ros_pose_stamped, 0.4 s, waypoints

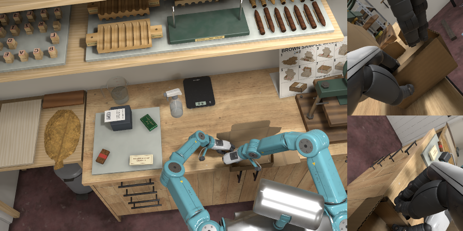R 454 75 102, 30 -8 -95, -2 100 -9, 0, tips 14 41 124, 22 49 125, 4 49 125. L 525 80 43, 0 -24 -97, 0 97 -24, 4, tips 16 -45 121, 20 -63 125, 4 -64 126. Base. Camera -240 290 1676, 54 2 -84, -8 -99 -8
right_pose: {position: {x: 0.4536, y: 0.0747, z: 0.1020}, orientation: {x: -0.015, y: 0.987, z: -0.042, w: 0.153}}
right_gripper: {position: 0.0000}
right_thumb: {thumb_x: 0.0141, thumb_y: 0.0410, thumb_z: 0.1242}
right_index: {index_x: 0.0217, index_y: 0.0488, index_z: 0.1252}
right_middle: {middle_x: 0.0044, middle_y: 0.0487, middle_z: 0.1249}
left_pose: {position: {x: 0.5251, y: 0.0802, z: 0.0434}, orientation: {x: -0.002, y: -0.993, z: 0.121, w: 0.001}}
left_gripper: {position: 0.0036}
left_thumb: {thumb_x: 0.0162, thumb_y: -0.0448, thumb_z: 0.1212}
left_index: {index_x: 0.0200, index_y: -0.0633, index_z: 0.1249}
left_middle: {middle_x: 0.0044, middle_y: -0.0636, middle_z: 0.1255}
base: {forward: 0.0000, left: 0.0000, turn_left: 0.000}

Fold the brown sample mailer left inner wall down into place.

right_pose: {position: {x: 0.4017, y: 0.0549, z: 0.0874}, orientation: {x: -0.015, y: 0.987, z: -0.043, w: 0.153}}
right_gripper: {position: 0.0001}
right_thumb: {thumb_x: 0.0159, thumb_y: 0.0467, thumb_z: 0.1223}
right_index: {index_x: 0.0203, index_y: 0.0456, index_z: 0.1240}
right_middle: {middle_x: 0.0044, middle_y: 0.0487, middle_z: 0.1239}
left_pose: {position: {x: 0.5254, y: 0.0810, z: 0.0432}, orientation: {x: -0.001, y: -0.993, z: 0.121, w: 0.000}}
left_gripper: {position: 0.0000}
left_thumb: {thumb_x: 0.0210, thumb_y: -0.0658, thumb_z: 0.1101}
left_index: {index_x: 0.0197, index_y: -0.0484, index_z: 0.1196}
left_middle: {middle_x: 0.0044, middle_y: -0.0566, middle_z: 0.1225}
base: {forward: -0.0001, left: 0.0000, turn_left: 0.000}
